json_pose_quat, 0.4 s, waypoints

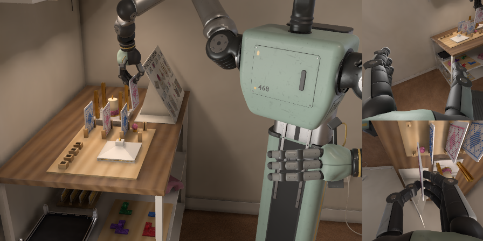R 113 -639 1060, -26 -13 -96, 54 -84 -3, 0, tips 0 -11 145, 23 7 146, 0 7 146, -23 6 147. L 441 143 1118, 34 -92 -17, -90 -27 -35, 126, tips 0 76 145, 23 -74 147, 0 -74 147, -23 -74 147. Base. Camera 1161 422 1536, -73 -56 -40, -62 79 2
{"right": {"position": [0.113, -0.639, 1.060], "rotation": [0.025, 0.949, 0.280, -0.143], "gripper": 0.000, "thumb": [0.000, -0.011, 0.145], "index": [0.023, 0.007, 0.146], "middle": [0.000, 0.007, 0.146], "ring": [-0.023, 0.006, 0.147]}, "left": {"position": [0.441, 0.143, 1.118], "rotation": [0.267, 0.539, -0.544, 0.585], "gripper": 0.126, "thumb": [0.000, 0.076, 0.145], "index": [0.023, -0.074, 0.147], "middle": [0.000, -0.074, 0.147], "ring": [-0.023, -0.074, 0.147]}, "base": [0.000, 0.000, 0.000]}

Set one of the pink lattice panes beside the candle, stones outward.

{"right": {"position": [0.048, -0.765, 1.116], "rotation": [0.057, 0.948, 0.278, -0.141], "thumb": [0.000, 0.001, 0.139], "index": [0.023, 0.000, 0.143], "middle": [0.000, 0.002, 0.145], "ring": [-0.023, -0.002, 0.143]}, "left": {"position": [0.442, 0.142, 1.118], "rotation": [0.267, 0.538, -0.544, 0.586]}}
